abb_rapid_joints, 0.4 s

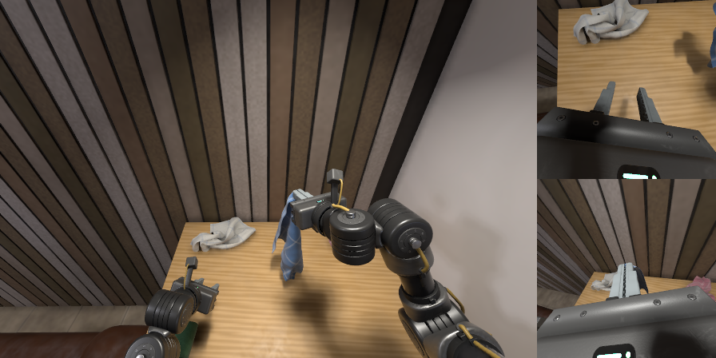R joints 37 11 -24 128 -74 -76 93, 577 -76 1214, 88 32 -34, 34 -94 0, 2. L joints -6 2 -12 118 0 -70 -7, 490 178 934, 65 -13 -75, -30 -95 -10, 39. Torso joints 901. Base. Head 0 38. Camera 136 1 1609, 79 0 -62, 0 -100 0
T_ROB_R: MoveAbsJ [36.9,11.2,-23.6,128.1,-74.4,-76.2,93.5], vmax, fine, tool0;
T_ROB_R: g_MoveTo 1.6;
T_ROB_L: MoveAbsJ [-5.9,2.4,-12.0,117.5,-0.3,-69.5,-7.2], vmax, fine, tool0;
T_ROB_L: g_MoveTo 39.0;
Set_torso [900.9];
Set_base [0.0,0.0,0.0];
Set_head [0.0,38.1];

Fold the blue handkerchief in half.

T_ROB_R: MoveAbsJ [36.9,11.3,-23.9,128.2,-74.3,-76.3,93.4], vmax, fine, tool0;
T_ROB_R: g_MoveTo 0.0;
T_ROB_L: MoveAbsJ [-5.9,2.4,-11.8,117.5,-0.5,-69.5,-7.1], vmax, fine, tool0;
Set_base [0.2,0.0,0.0];
